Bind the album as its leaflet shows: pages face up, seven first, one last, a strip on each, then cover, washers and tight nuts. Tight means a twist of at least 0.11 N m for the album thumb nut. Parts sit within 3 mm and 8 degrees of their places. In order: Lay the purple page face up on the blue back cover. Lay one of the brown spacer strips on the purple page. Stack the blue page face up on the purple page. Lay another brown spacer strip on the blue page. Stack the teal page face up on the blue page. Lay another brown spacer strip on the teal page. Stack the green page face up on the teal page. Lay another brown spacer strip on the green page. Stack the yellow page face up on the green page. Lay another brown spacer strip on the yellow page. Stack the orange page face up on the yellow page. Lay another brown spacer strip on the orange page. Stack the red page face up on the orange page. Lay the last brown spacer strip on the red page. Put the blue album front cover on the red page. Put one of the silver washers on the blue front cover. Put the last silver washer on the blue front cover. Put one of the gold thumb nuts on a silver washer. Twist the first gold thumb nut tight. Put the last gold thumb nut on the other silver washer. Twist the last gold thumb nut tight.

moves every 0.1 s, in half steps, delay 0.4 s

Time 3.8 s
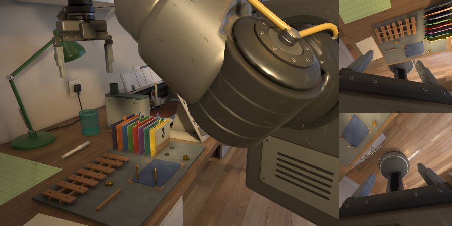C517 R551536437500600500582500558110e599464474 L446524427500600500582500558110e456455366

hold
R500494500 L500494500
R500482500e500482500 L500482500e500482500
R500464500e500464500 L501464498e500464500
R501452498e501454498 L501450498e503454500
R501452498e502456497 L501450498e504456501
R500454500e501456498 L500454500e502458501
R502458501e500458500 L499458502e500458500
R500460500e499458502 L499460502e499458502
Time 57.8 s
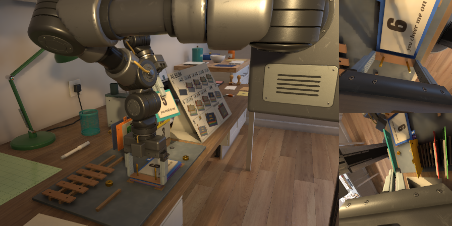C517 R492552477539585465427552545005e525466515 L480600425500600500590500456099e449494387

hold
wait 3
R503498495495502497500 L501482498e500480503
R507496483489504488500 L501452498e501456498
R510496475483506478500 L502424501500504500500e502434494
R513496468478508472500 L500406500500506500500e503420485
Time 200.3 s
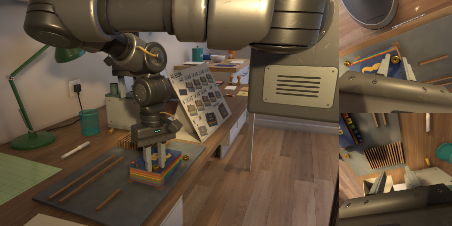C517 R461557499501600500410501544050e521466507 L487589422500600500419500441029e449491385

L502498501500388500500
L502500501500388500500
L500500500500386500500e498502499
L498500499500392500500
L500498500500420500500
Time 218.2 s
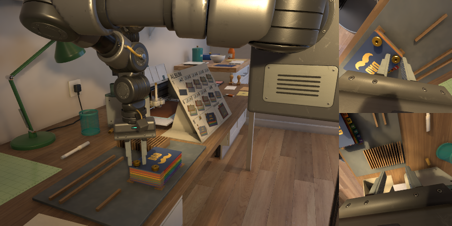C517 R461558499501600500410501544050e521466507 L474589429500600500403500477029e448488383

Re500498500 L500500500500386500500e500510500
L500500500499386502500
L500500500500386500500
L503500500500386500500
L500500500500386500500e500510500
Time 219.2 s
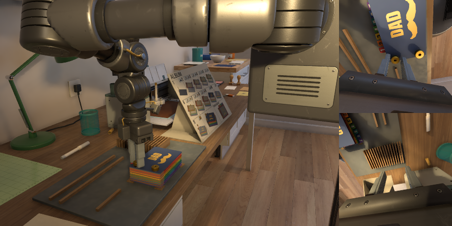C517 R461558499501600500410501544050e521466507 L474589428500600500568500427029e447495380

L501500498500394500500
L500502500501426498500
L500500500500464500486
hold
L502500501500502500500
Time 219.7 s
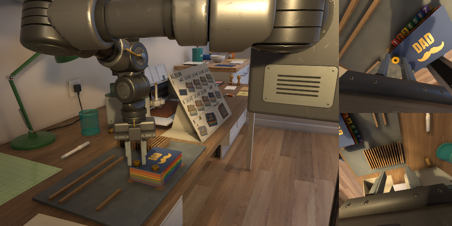C517 R461557499501600500410501544050e521466507 L474589428500600500598501522029e447495381

L500500500500514500500
L502500501500530500500e500492503
L502500501500564500492
L502500501500594500492
Re498500499 L502500501500610500500e502484504
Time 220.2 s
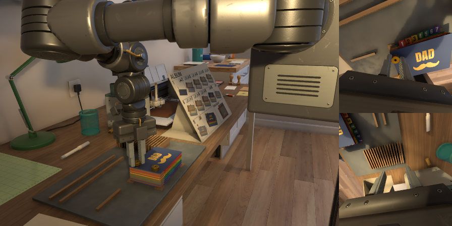C517 R461558499501600500410501544050e521466507 L474589428500600500584500554020e447497380

L502500501500614500500
L502500501500614500500
L502500501500614500500e503486507
L502500501500614500500
L502500501498614499500
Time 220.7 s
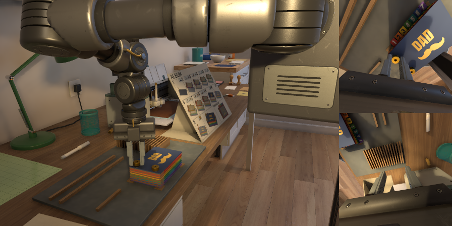C517 R461558499501600500410501544050e521466506 L474589428500600500600500493020e447494381

L502500501498614499500e503486510
L502500501500612500500
L502500501500614500500
L502500501500614500500e503484507
L502500501500614500500
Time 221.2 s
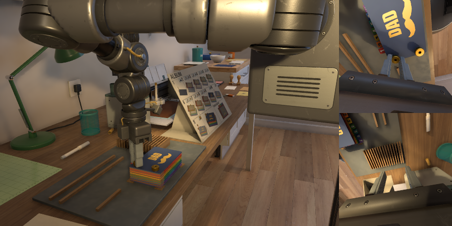C517 R461558499501600500410501544050e521466506 L473589428500600500543500410020e448491382

L502500501500614500500
L502500501500614500500
L500500500500614500500e503480507
L500500500500614500500
L500500500500612500500
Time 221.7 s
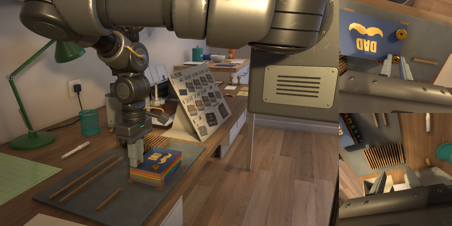C517 R461558499501600500410501544050e521466507 L473589428500600500445500417020e448487384

L500500500500612500500
L500500500500614500500
L500500500500614500500e500500500
L500500500500614500500
L500500500500614500500
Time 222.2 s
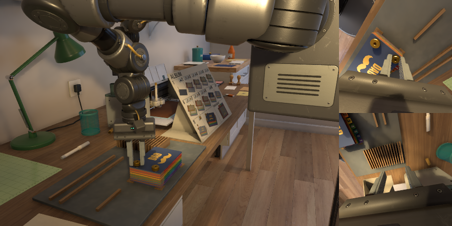C517 R461558499501600500410501544050e521466507 L474589428500600500400500506020e449483386

L500500500500614500500
L500500500500612500500
L500500500500604500500
L500500500500568500500
L500500500500528500500
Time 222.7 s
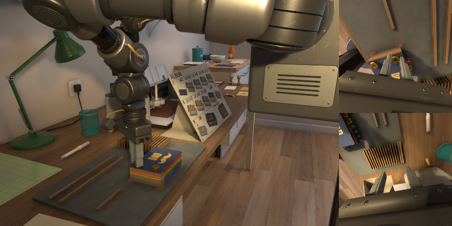C517 R461558499501600500410501544050e521466507 L474589428500600500455500589020e450482386

hold
hold
L500500500500496500514
L500500500500488500509
L500500500500450500500
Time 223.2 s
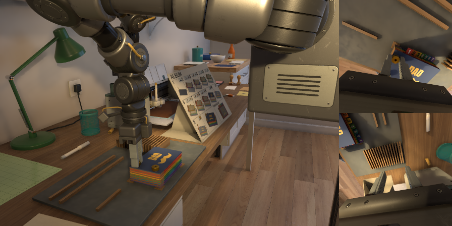C517 R461558499501600500410501544050e521466507 L474589428500600500525500597020e450480388

L500500500500410500500
L500500500500390500500e497510493
L500500500500388500500
L502500501500386500500
L500498500499386502500
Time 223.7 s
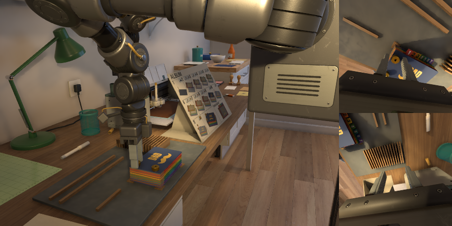C517 R461558499501600500410501544050e521466507 L474589428501600500501500600029e450482387

L500500500499386502500
L500500500500386500500e496510492
L500500500500388500500
L500500500500388500500
L500500500500386500500
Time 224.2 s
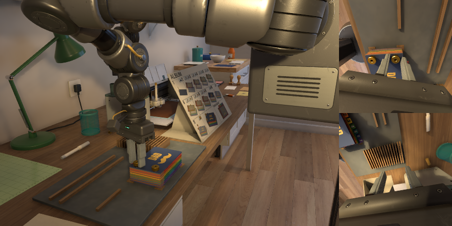C517 R461558499501600500410501544050e521466507 L474589428500600500420500560029e449484385

L500500500500386500500e500510497
L501500498500386500500
L502500501499388502500
L500500500499386502500
L500500500500386500500
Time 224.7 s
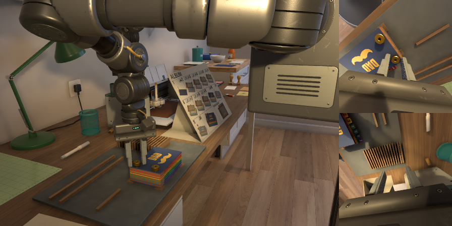C517 R461558499501600500410501544050e521466507 L473589428500600500408500461029e448488383

L500500500500386500500e497512493
L500500500500386500500
L502500501500388500500
L501500498500388500500e498510496
L501500498500386500500
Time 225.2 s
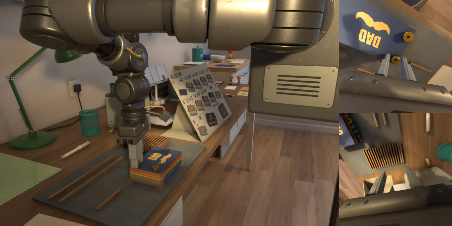C517 R461558499501600500410501544050e521466507 L474589428500600500498500400029e447493381

L500498500500388500500e499492504
L500500500500386500500e500488507
L500500500500386500500
L503500500500386500500
L500498500500394500500e500508500
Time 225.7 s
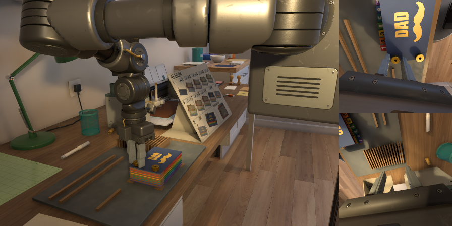C517 R461558499501600500410501544050e521466507 L474589428500600500579500439029e447495380

L500500500500428500500
L500500500500464500486
hold
L500500500500500500500
L500500500500508500500
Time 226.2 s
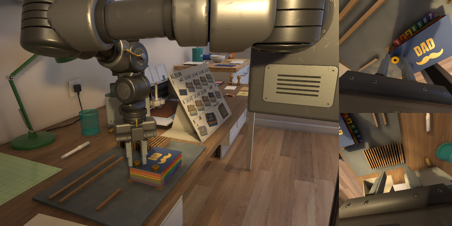C517 R461558499501600500410501544050e521466507 L474589428500600500591500542029e447495380

L500500500500520500500
L500500500500556500492
L500500500500592500492
L500500500500610500500e503486507
L500500500500612500500
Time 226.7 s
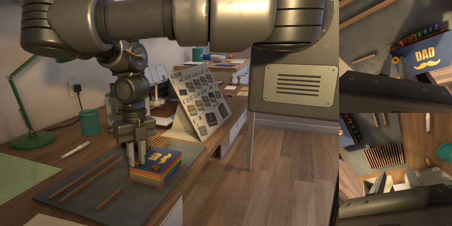C517 R461558499501600500410501544050e521466507 L474589428500600500587500548020e447496380

L500500500500612500500
L500500500500614500500e503486507
L500500500500614500500
L500500500500612500500
L500500500500614500500e505484511
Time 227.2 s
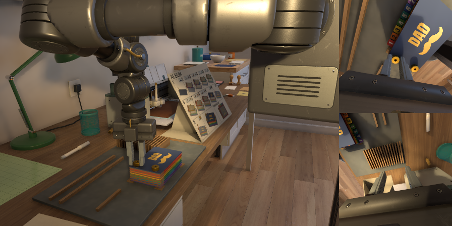C517 R461558499501600500410501544050e521466507 L474589428500600500596500472020e447493381

L500500500500612500500
L500500500500614500500
L500500500500614500500
L500500500500614500500e505484511
L500500500500612500500
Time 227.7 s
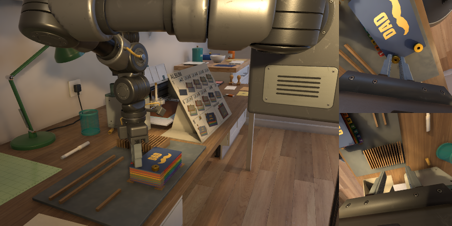C517 R461558499501600500410501544050e521466507 L474589428500600500525500403020e448490382

L500500500500614500500
L500500500500614500500
L500500500500614500500e505482511
L500500500500612500500
L500500500500612500500
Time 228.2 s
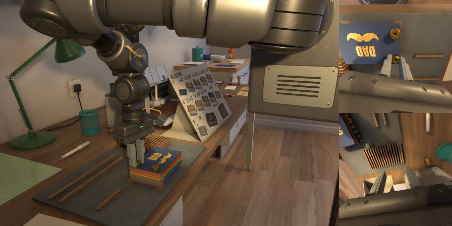C517 R461558499501600500410501544050e521466507 L474589428500600500429500430020e449486384

L502500501500614500500e502498504
L500500500500614500500e500504500
L500500500500614500500
L500500500500614500500
L502500501500614500500e496506495
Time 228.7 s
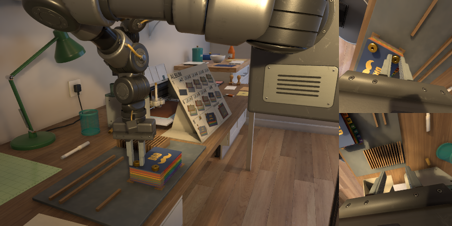C517 R461558499501600500410501544050e521466507 L474589428500600500406500535020e450482386

L500500500500614500500
L500500500501604498500
L500500500500566500500
L500500500500526500500
hold
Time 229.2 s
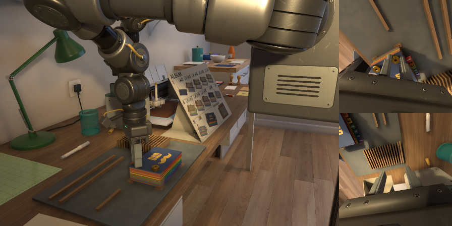C517 R461558499500600500410501544050e521466507 L474589428500600500475500597020e450483386

hold
hold
hold
L500500500500498500514
L500500500500488500509
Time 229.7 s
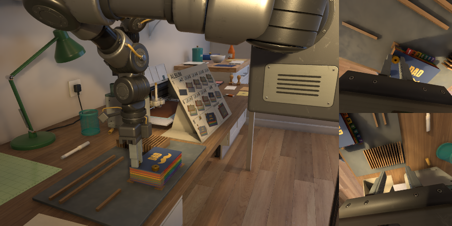C517 R461558499501600500410501544050e521466507 L474589428500600500524500597020e450482386

L500500500500450500500
L500500500500412500500
L502500501500392500500
L500500500500386500500e497512493
L500500500500388500500
L500500500500386500500
L500500500500386500500
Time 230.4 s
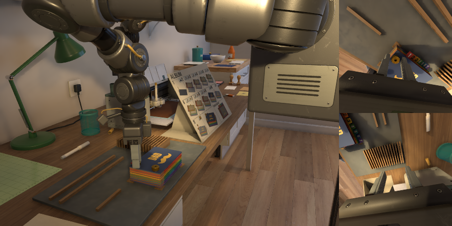C517 R461558499501600500410501544050e521466507 L474589428500600500490500600029e449484386

L500500500500386500500
L501500498500388500500e500508497
L501500498499386502500
L502498501499386502500
L502500501500386500500
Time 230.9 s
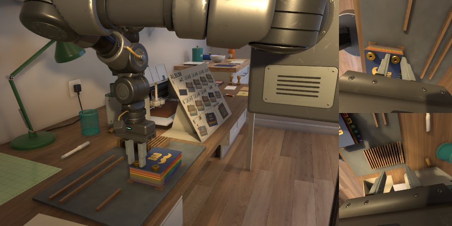C517 R461558499501600500410501544050e521466507 L473589428501600500409500542029e448488383

L500500500500386500500
L500500500500388500500
L500500500500386500500e498510496
L500500500500386500500
L500500500500386500500
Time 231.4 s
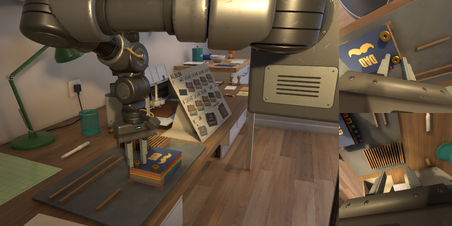C517 R461558499500600500410501544050e521466507 L474589428500600500418500442029e448491382

L500500500500386500500e500506500
L500500500500388500500e500488507
L500500500500388500500
L503500500500386500500e499502502
L500498500500386500500
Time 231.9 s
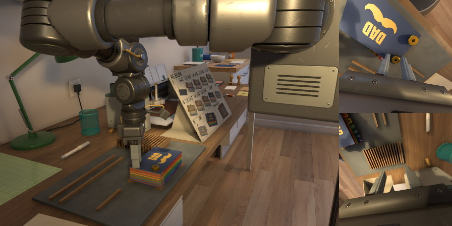C517 R461558499500600500410501544050e521466507 L474589428500600500509500400029e447495380

L500498500500386500500e500498503
L500500500498388499500e501490506
L500500500500388500500
Re500504500 L501500498500392500500e500506497
L500500500500426500500
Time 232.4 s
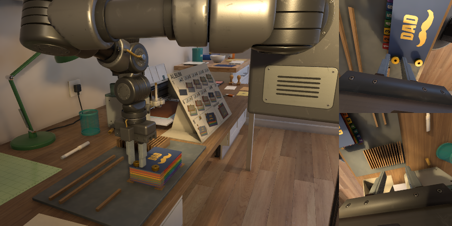C517 R461558499501600500410501544050e521466507 L474589428500600500590500457029e447495380

L500500500500464500486
hold
L501500498500502500500
L500500500500510500500
L500500500500520500500
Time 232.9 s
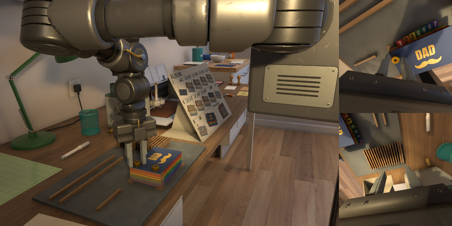C517 R461558499501600500410501544050e521466507 L473590428500600500587500549029e447495381

L500500500500554500491
L500500500500592500500
L500500500500610500500e501482506
L500500500500612500500
L500500500500614500500
